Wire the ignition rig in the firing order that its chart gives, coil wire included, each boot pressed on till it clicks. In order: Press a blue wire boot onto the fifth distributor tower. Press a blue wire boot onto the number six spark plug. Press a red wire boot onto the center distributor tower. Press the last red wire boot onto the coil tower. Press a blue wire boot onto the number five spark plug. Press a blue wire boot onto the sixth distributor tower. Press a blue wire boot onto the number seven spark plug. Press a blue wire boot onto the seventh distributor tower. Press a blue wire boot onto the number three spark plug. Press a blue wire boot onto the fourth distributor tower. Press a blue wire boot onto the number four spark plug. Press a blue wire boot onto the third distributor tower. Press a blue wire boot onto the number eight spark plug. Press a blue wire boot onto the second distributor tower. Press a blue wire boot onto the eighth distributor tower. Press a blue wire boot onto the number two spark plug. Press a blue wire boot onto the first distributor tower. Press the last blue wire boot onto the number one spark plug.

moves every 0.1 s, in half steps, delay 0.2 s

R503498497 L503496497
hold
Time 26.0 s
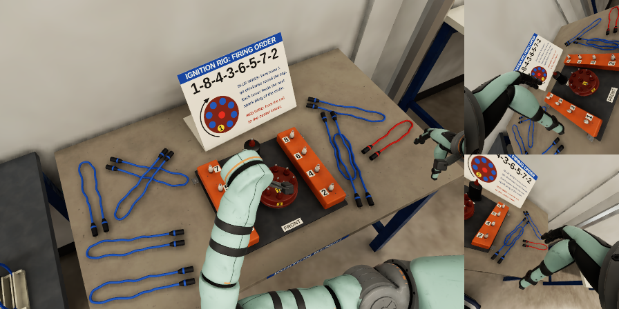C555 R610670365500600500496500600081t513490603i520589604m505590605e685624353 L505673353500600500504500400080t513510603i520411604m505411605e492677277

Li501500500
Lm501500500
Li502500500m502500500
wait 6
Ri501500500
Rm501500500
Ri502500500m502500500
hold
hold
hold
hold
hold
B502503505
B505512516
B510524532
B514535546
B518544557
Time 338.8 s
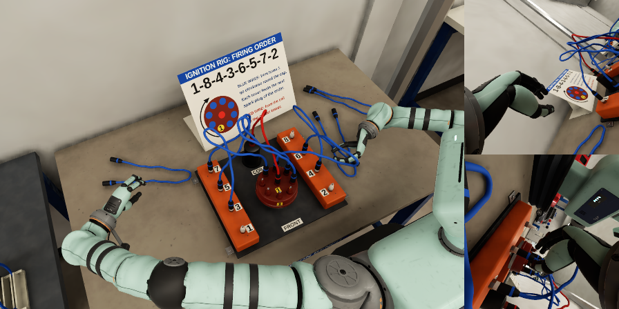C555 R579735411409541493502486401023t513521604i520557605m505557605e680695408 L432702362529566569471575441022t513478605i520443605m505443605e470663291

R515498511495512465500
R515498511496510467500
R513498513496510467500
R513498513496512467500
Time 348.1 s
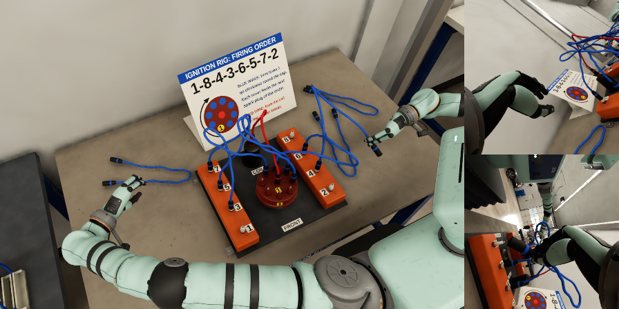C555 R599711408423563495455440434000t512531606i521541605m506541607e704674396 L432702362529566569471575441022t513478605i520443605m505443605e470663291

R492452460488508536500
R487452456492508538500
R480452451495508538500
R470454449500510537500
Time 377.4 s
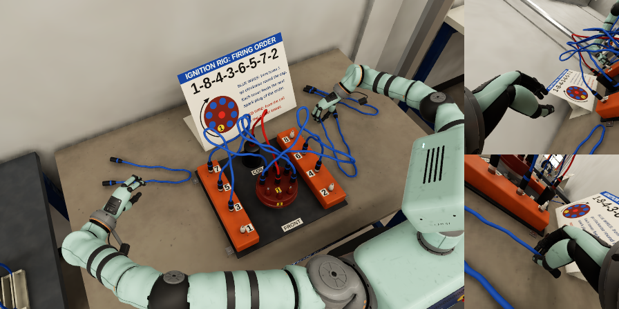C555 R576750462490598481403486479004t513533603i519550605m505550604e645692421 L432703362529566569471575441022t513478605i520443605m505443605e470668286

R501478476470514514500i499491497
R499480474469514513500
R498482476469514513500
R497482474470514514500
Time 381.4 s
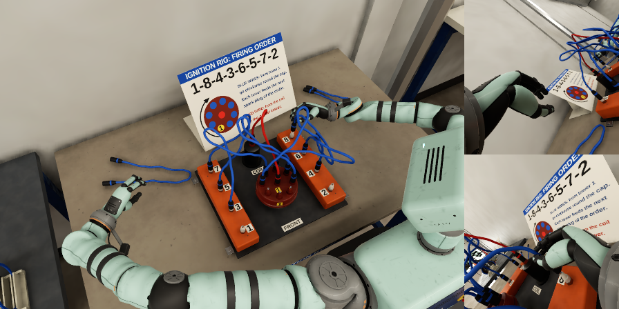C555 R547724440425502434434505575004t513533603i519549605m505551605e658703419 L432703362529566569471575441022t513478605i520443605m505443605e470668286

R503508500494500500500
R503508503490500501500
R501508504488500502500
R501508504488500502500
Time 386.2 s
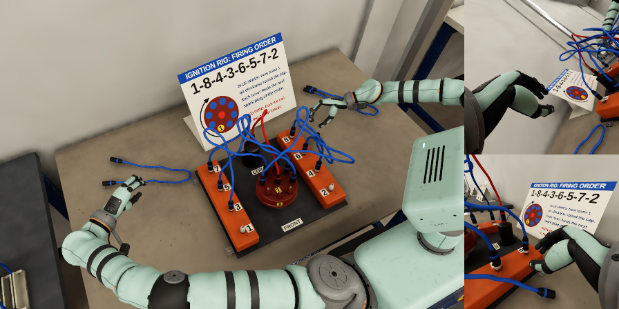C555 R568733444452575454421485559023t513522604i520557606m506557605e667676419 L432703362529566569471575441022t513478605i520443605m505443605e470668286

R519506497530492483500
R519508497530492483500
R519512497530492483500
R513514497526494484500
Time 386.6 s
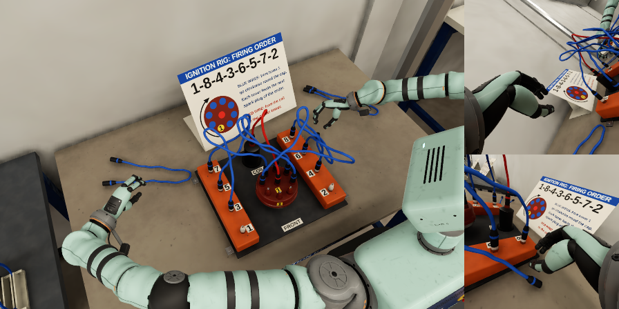C555 R572735444465589471415483551023t513522604i520557606m506557605e666667418 L432703362529566569471575441022t513478605i520443605m505443605e470668286

R506516495518494487500
R503510497510496494500
hold
hold
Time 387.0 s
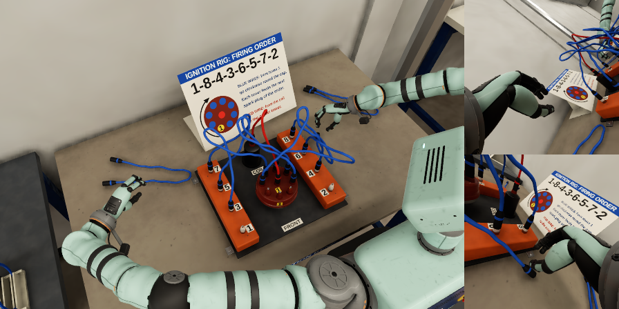C555 R574739444474595483412484545023t513522604i520557606m506557605e663662417 L432703362529566569471575441022t513478605i520443605m505443605e470668286

hold
R502498496
R500500497e494502502 L503498497e498500510
R502500499e494502502 L503500500e497496513
Re496502501 Le497492515
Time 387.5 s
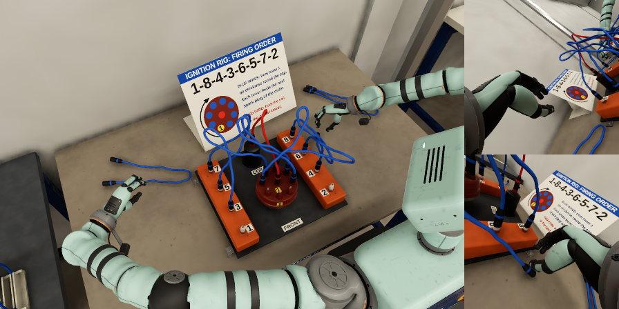C555 R574739444474595483412484545023t513522604i520557606m506557605e662662417 L432703362529566569471575441022t513478605i520443605m505443605e470668286

Re494502500 Le500486518
Re494504500 L505498496e500488518
Re494504500 Le499488517
R503500500e496504498 Le501494517
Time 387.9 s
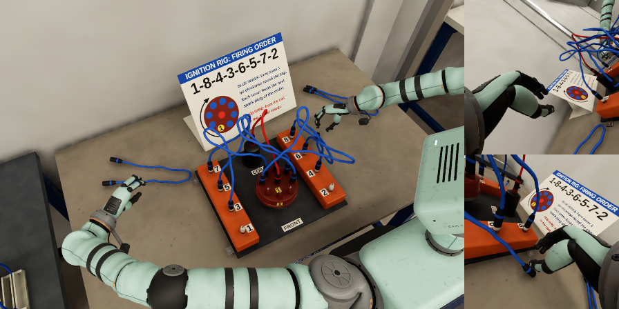C555 R574739444474595483412484544023t513522604i520557606m506557605e662661417 L432702362529566570471575441022t513478605i520443605m505443605e469664289

R502496499e495500497 L503496500e502494514
R503496497e497498497 L503494500
Re497502500
hold
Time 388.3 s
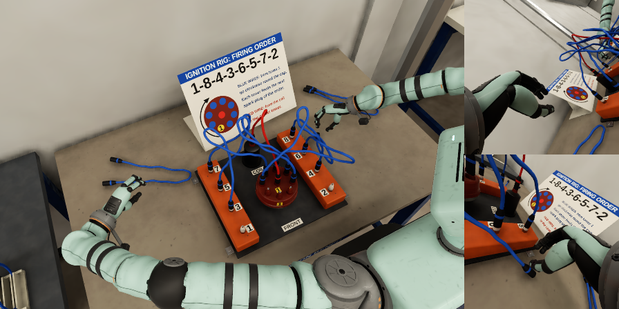C555 R574739444474595483412484544023t513522604i520557606m506557605e661660416 L432703362529566569471575441022t513478605i520443605m505443605e470663291

hold
hold
hold
R503490497508490501500
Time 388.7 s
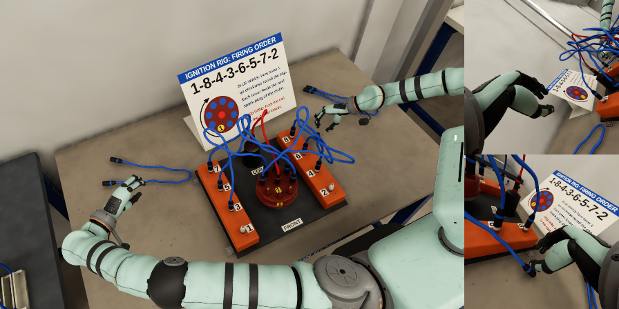C555 R574739444474595483412484545023t513522604i520557606m506557605e661661416 L432703363529566569471575441022t513478605i520443605m505443605e470663291

R503484497518480503500
R505488496522474505500
R507492496522472505500
R507494496522472505500
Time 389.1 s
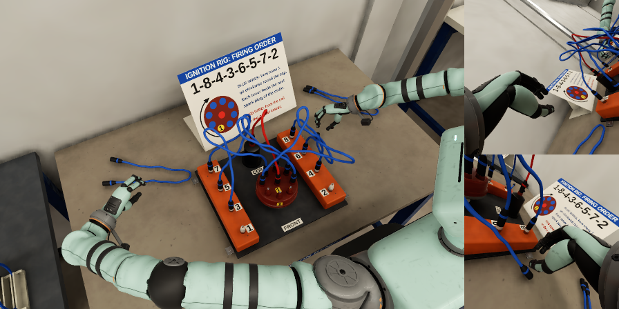C555 R574737444474596490407478531023t513522604i520557606m506557605e664663416 L432703362529566569471575441022t513478605i520443605m505443605e470663291

R507496496525472505500
R509498495525472505500
R508498494522472505500
R508498494522472505500e515538496
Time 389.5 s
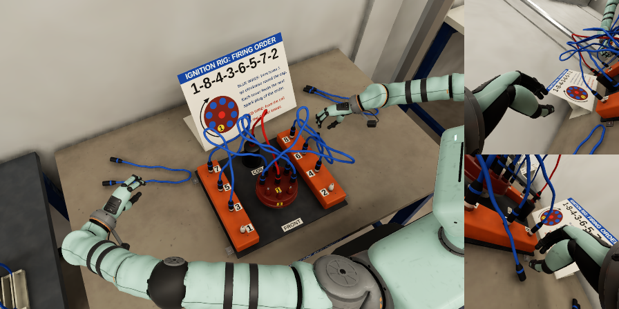C555 R575737444472596502404472505023t513522604i520557606m506557605e669669415 L432703362529566569471575441022t513478605i520443605m505443605e470663291

R509500495522472505500 L504496499
R509500495524472506500
R509500495525472505500
R509502495524474504500
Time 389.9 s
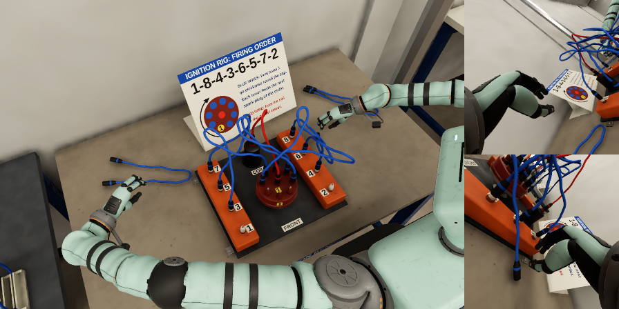C555 R576738443467593513407469480023t513522604i520557606m506557605e672676414 L432703362529566569471575441022t513478605i520443605m505443605e470663291

R509502495522472505500
R509502495522472505500
R509502495524472504500
R509502495525472505500
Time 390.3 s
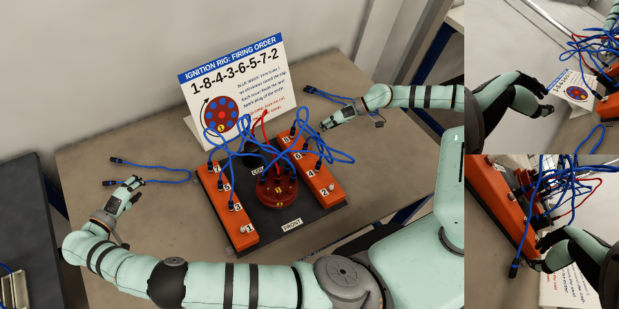C555 R577738443460589521415473455023t513522604i520557606m506557605e674680413 L432703362529566569471575441022t513478605i520443605m505443605e470663291

R509502495524472506500
R510504497522472505500
R510504497524472504500
R507502496524472504500
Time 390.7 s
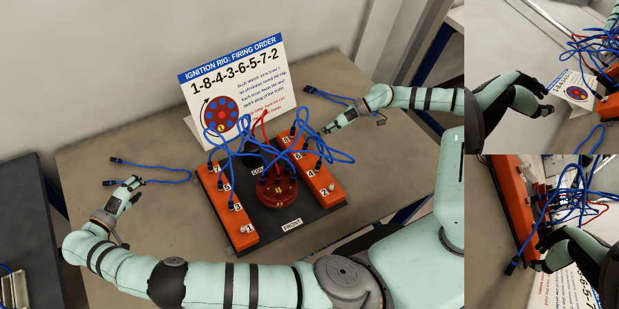C555 R579739442452583528428480434023t513522604i520557606m506557605e675683412 L432703362529566569471575441022t513478605i520443605m505443605e470663291

R507502496524472504500
R510504497524474504500
R510504497522474505500
R510504497522472505500
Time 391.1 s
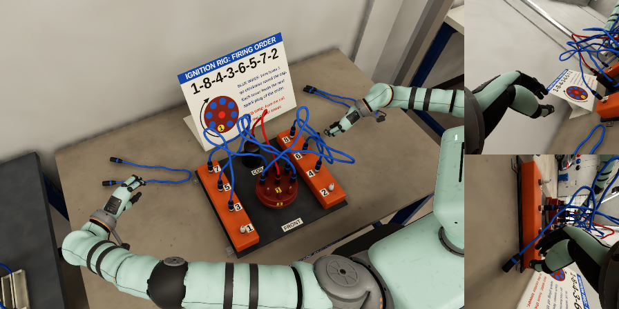C555 R580741442443576531444492417023t513522604i520557606m506557605e675685412 L432703362529566569471575441022t513478605i520443605m505443605e470663291

R509502498524472504500
R509504498524472504500
R507504496524472504500
R507504496524472504500
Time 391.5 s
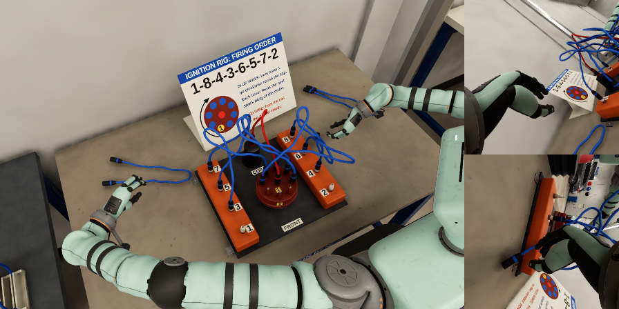C555 R581742441434568531464506407023t513522604i520557606m506557605e674686412 L432703362529566569471575441022t513478605i520443605m505443605e470663291

R509502498522472505500
R509504498524472506500
R509504498525472505500
R509504498524472504500
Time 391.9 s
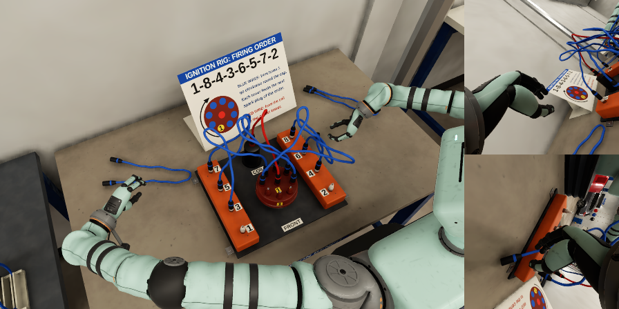C555 R582743441425560527484523404023t513522604i520557606m506557605e674687412 L432703362529566569471575441022t513478605i520443605m505443605e470663291

R509504498524474504500
R506504498524474504500
R506502498524472504500
R506502498522472505500
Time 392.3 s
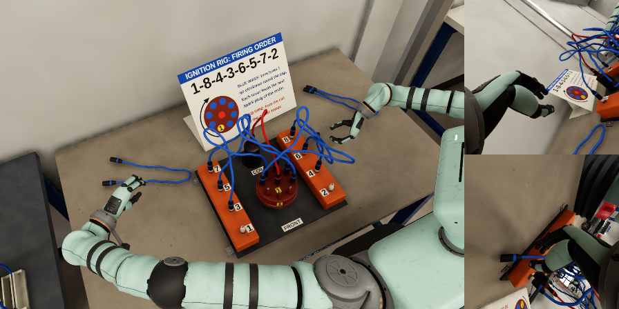C555 R583744441418553521503540408023t513522604i520557606m506557605e673686412 L432703362529566569471575441022t513478605i520443605m505443605e470663291

R504504499522472505500
R504506499524472504500
R504504499524472504500
R502504499524472504500
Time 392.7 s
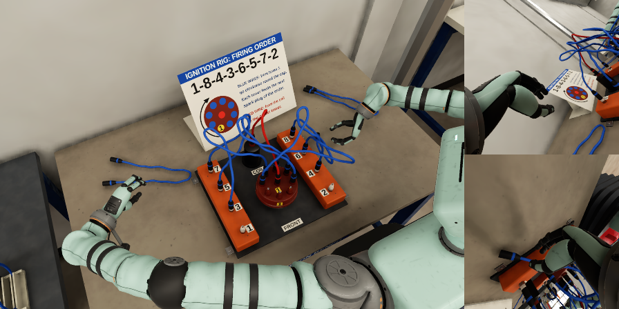C555 R584746440412547510522558421023t513522604i520557606m506557605e672686413 L432703362529566569471575441022t513478605i520443605m505443605e470663291

R499504498524474504500
R494504500522476505500
R493504501517480504500
R497502500510490502500
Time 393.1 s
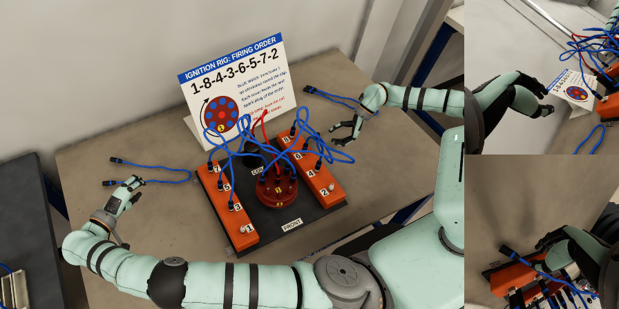C555 R583747440410544501533570436023t513522604i520557606m506557605e670686413 L432703362529566569471575441022t513478605i520443605m505443605e470663291

hold
R502496499500500500500
hold
hold
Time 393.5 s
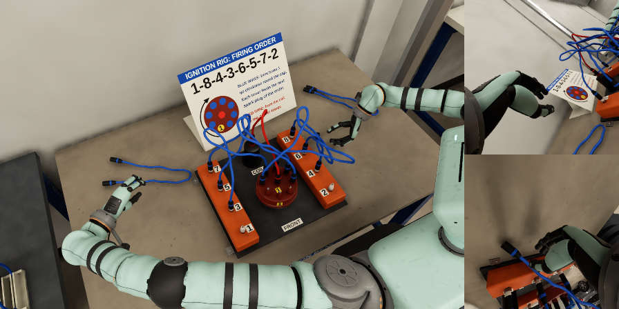C555 R582747440410543499535572441023t513522604i520557606m506557605e669686414 L432703362529566569471575441022t513478605i520443605m505443605e470663291

R485506497498498501500
R469516497494496502500
R463518497
R465516496
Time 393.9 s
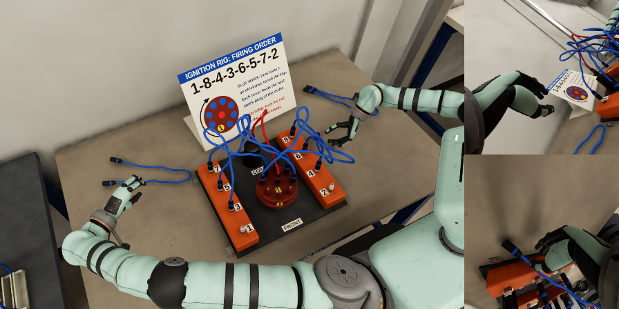C555 R578749440409542496536571440023t513522604i520557606m506557605e665688414 L432703362529566569471575441022t513478605i520443605m505443605e470663291

R472510498
R480506498
R490502498
hold
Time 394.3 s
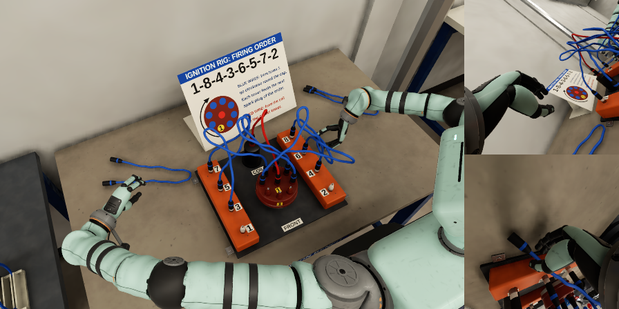C555 R571753439409542496536571439023t513522604i520557606m506557605e658691414 L432703362529566569471575441022t513478605i520443605m505443605e470663291

hold
Rt500503500i500498499m500498500
Rt500504499i500497499m500499500
Rt501508499i500495499m500498500
Rt500501500i501500500m500501500
Rt500503500i500499500m500498500
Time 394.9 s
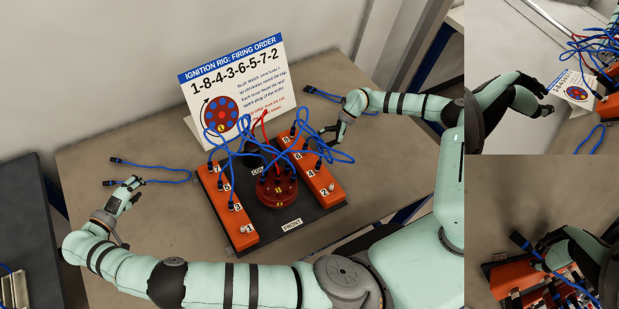C555 R571753439409542496536571439018t513524604i520554605m506556605e658691414 L432703362529566569471575441022t513478605i520443605m505443605e470663291

Rt499499501
Rt500503500i500496500m500496500
Rt500503500m500496500
Rt500505500i500496500m500496500
Ri500496500m500496500
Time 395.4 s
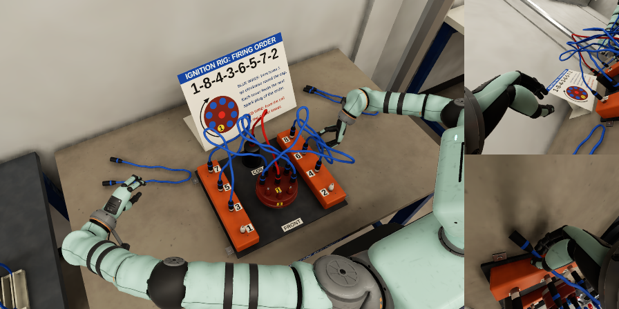C555 R571753439409542496536571439012t513528604i520552605m506553605e658691414 L432703362529566569471575441022t513478605i520443605m505443605e470663291

Rt500504500i500496500m500496500
Rt500504500i500496500m500496500
Rt500505500i500495500m500495500
Rt500506500i500494500m500494500
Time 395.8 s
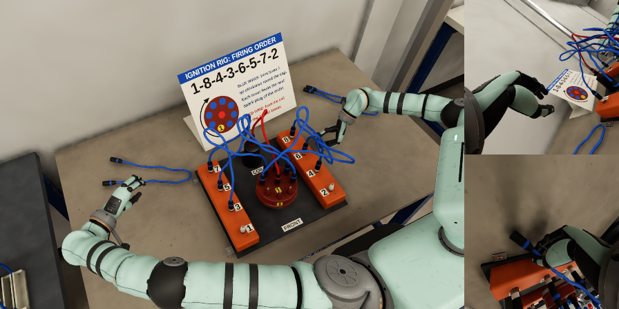C555 R571753439409542496536571439005t513531605i520548605m506549605e658691414 L432703362529566569471575441022t513478605i520443605m505443605e470663291

Rt500502499i499493499m500493499
Ri499492498m499492499
Ri499495498m499491498
Rt500511498i498495499m499497498
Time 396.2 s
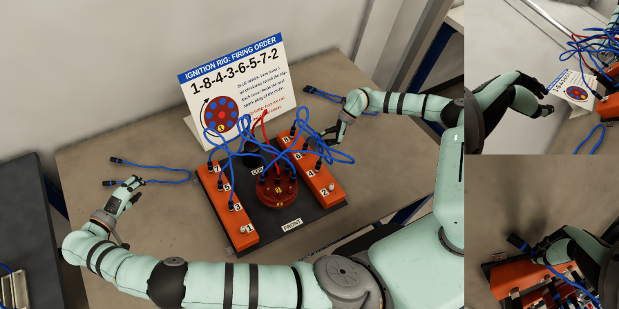C555 R571753439409542496536571439004t513529606i521545606m506546607e658691414 L432703362529566569471575441022t513478605i520443605m505443605e470663291

Rt501516496i498495498m499496497
Rt501520494i497493497m499495496
Rt501518494
hold
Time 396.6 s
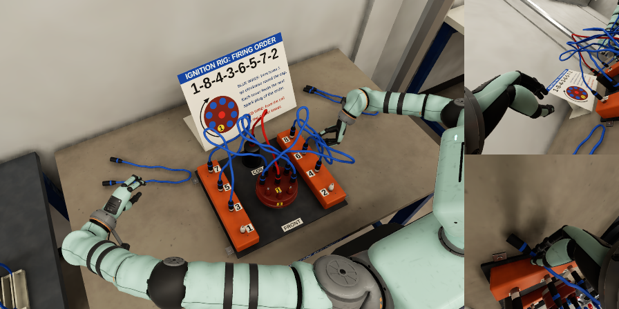C555 R571753439409542496536571439003t513529606i521544606m505545607e658691414 L432703362529566569471575441022t513478605i520443605m505443605e470663291

hold
R504494499
R513480500t502522492i497489496m499489495
R524466501t502525490i497487495m499488494
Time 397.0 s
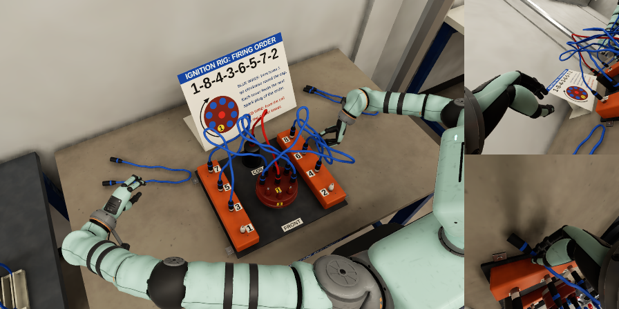C555 R571753439409542496536571439002t513530606i520544606m505546607e658691415 L432703362529566569471575441022t513478605i520443605m505443605e470663291

R535456507495506494500
R543452514488512489500i496489495m500488493
R546450521484516484500t501526490
R549452527480518480500
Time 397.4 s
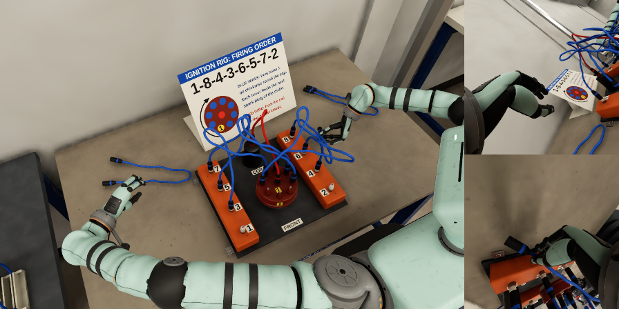C555 R576746441411545498536568436001t514530606i523541605m504545607e664685415 L432703362529566569471575441022t513478605i520443605m505443605e470663291

R548452530479520478500t501525490i494487495
R548452530478520480500
R547452525478520480500i494485494
R548450523478520480500
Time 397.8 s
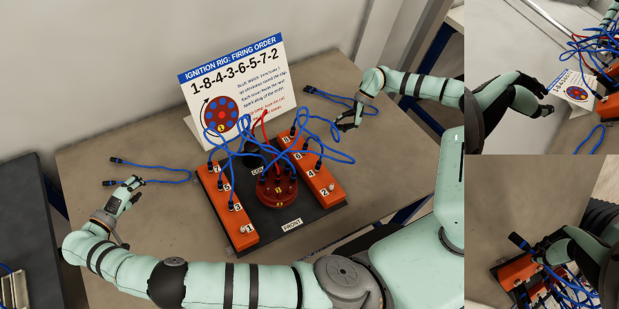C555 R587736447419558503534553422001t514531606i523546607m507544606e666677416 L432703362529566569471575441022t513478605i520443605m505443605e470663291

R545448520476520481500
R541448518475520482500
R537448513475518482500
R535446507475518482500
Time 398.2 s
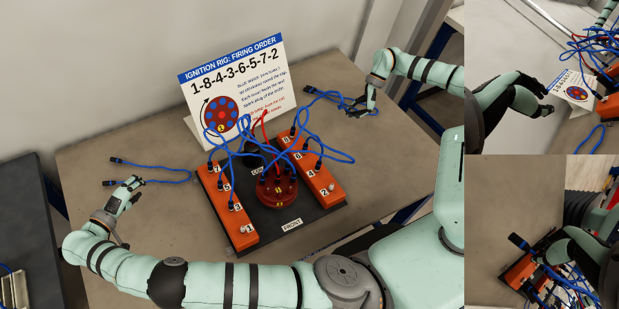C555 R597725452429570504528533410001t514531606i522546607m507544606e665670416 L432703362529566569471575441022t513478605i520443605m505443605e470663291

R531444500473520483500
R529444494473520486500
R527442488471518488500
R520440480473518489500
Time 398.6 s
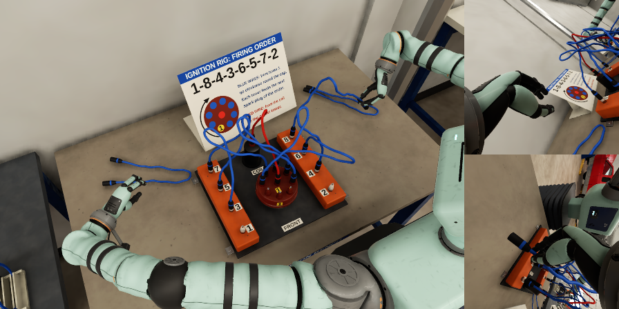C555 R605714454439579499516511402001t514531606i522545607m507544606e664664416 L432703363529566569471575441022t513478605i520443605m505443605e470663291

R512438471471520490500
R508436462471520493500
R499436452471520496500
R490436441470520499500
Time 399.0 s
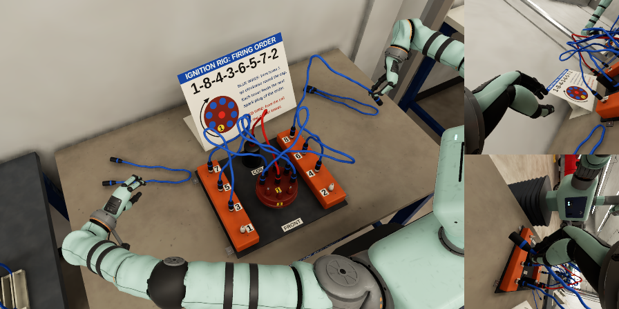C555 R608701449444582490501489401001t514531606i522545607m507544606e668660415 L432703363529566569471575441022t513478605i520443605m505443605e470663291

R481438430473520502500e547482481
R473440424477520506500e549484480
R463446419481518511500
R456452417485518513500
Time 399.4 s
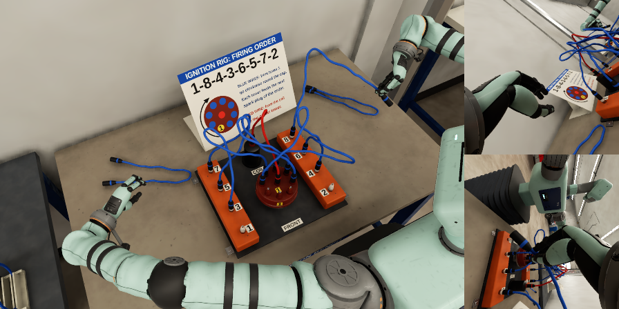C555 R605688436443580482485469406001t514531606i522545606m507544606e679656411 L432703363529566569471575441022t513478605i520443605m505443605e470663291

R451458416489518515500
R445466416492518515500
R439472415497520515500
R436478418501520517500
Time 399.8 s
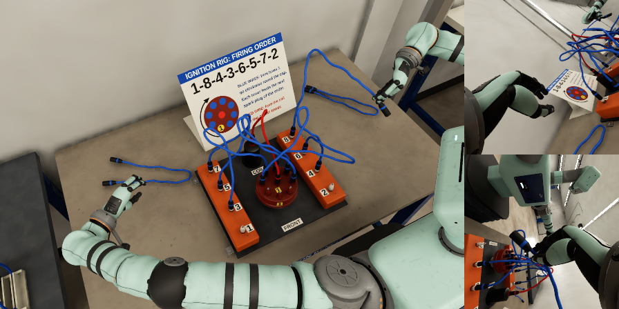C555 R594678418434574483476459412000t514532606i522545606m507544606e687654406 L432703362529566569471575441022t513478605i520443605m505443605e470663291

R433484420505520519500e503494497
R432490422508522519500e490492503
R429496424513522518500
R425502430514524517500
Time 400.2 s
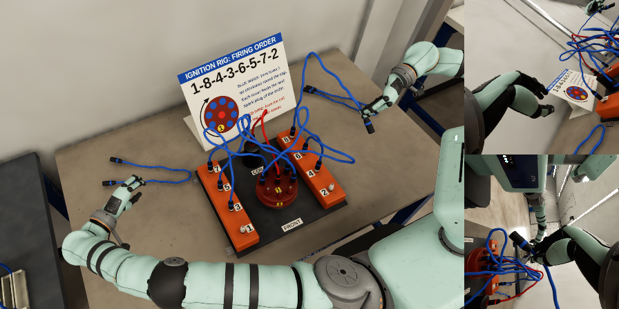C555 R577674399424565497466457416000t514532606i522545606m507544606e687652406 L432703362529566569471575441022t513478605i520443605m505443605e470663291

R425506435517524517500
R427512438521524516500
R430518444524526516500
R432522450523526515500
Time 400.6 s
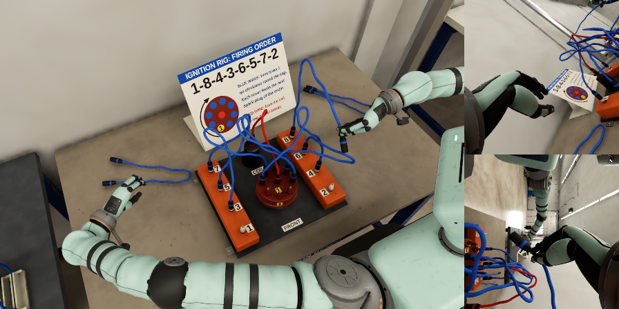C555 R562676387419556516458462418000t514532606i522545606m507544606e675647410 L432703363529566569471575441022t513478605i520443605m505443605e470663291

R434526459526526512500
R436530465527526511500
R442534471528526508500
R445538478528526505500
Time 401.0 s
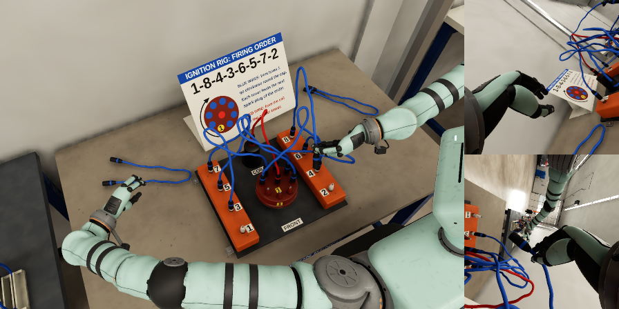C555 R546681378419544540445472421000t514532606i522545606m507544606e650638411 L432703362529566569471575441022t513478605i520443605m505443605e470663291

R449540483528528505500
R452542486528528505500
R455544490529526504500e393542475
R459544495528526502500e401548466
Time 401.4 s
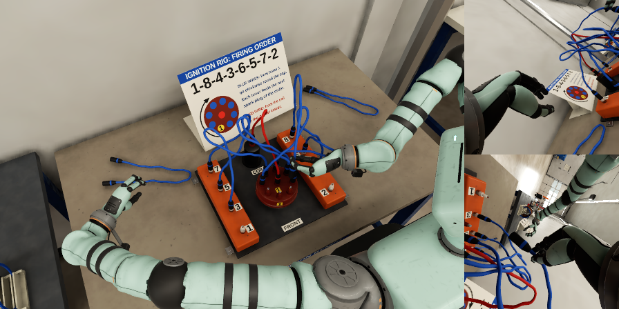C555 R532691375430529565430485430000t514532606i522545606m507544606e624642408 L432703363529566569471575441022t513478605i520443605m505443605e470663291

R465544496528528502500e413554468
R470546499528528500500
R477544501527526498500
R484542500526524499500
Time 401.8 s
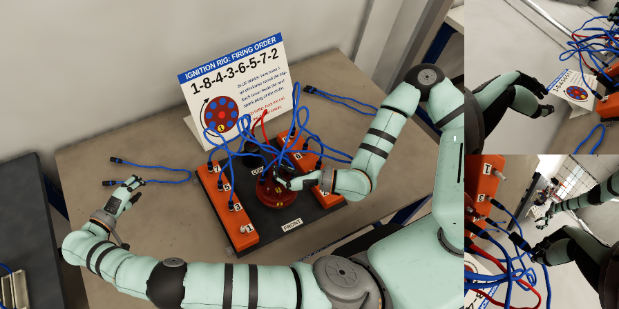C555 R524699375442515580419496442000t514532606i522545606m507544606e606653401 L432703362529566569471575441022t513478605i520443605m505443605e470663291

R493536498518516500500
R500528497510508499500e479532484
R503516497504504499500
hold
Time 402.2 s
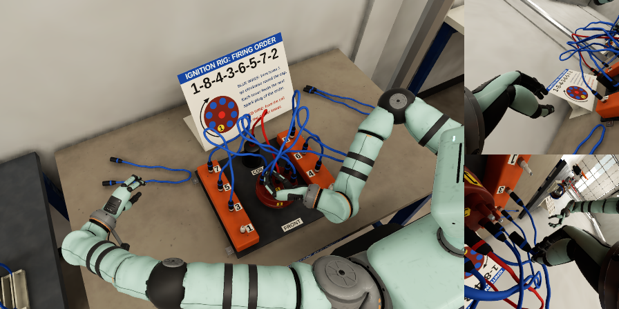C555 R521708376454503589411504454000t514532606i522545606m507544606e598664397 L432703362529566569471575441022t513478605i520443605m505443605e470662291

hold
R504496499
hold
hold
